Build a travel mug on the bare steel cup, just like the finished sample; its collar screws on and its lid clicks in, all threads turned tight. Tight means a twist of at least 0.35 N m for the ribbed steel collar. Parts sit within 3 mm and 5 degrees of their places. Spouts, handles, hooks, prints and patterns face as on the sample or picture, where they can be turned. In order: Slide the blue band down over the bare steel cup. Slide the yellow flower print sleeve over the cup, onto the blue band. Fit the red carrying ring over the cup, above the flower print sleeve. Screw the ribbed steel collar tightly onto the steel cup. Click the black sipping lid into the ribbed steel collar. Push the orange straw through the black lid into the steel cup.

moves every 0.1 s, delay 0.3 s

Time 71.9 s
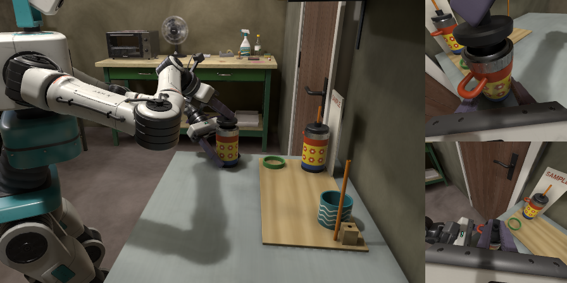C522 R513578497564563544556500417020e472550394 L514619493557558441428500430073e403577553

R499512500499500501500
R498514499498500502500
R498519498497500504500
R498525498496499505500
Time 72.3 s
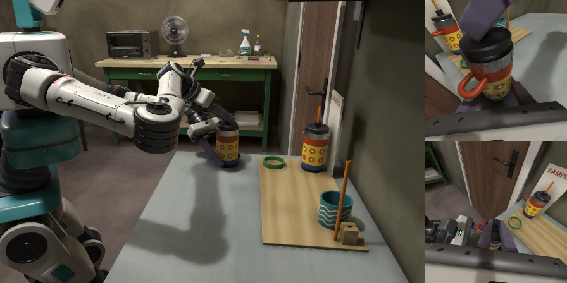C522 R514582497564563544556500417020e472551393 L514619493557558441428500430073e403577553

R497530497495500506500
R497534497495500507500
R497535497
hold
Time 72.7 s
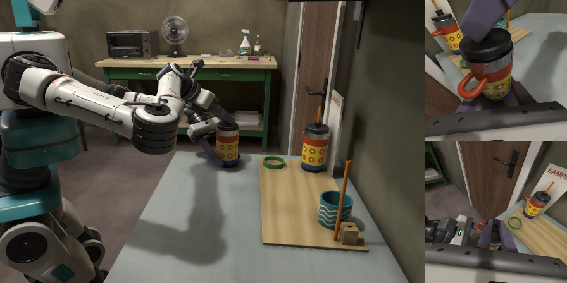C522 R514582497565563544556500417020e471552393 L514619493557558441428500430073e403576553

hold
R497530497495500506500
R498525498496500505500
R498517499497500504500
R499510499498500503500
R499504500499500502500
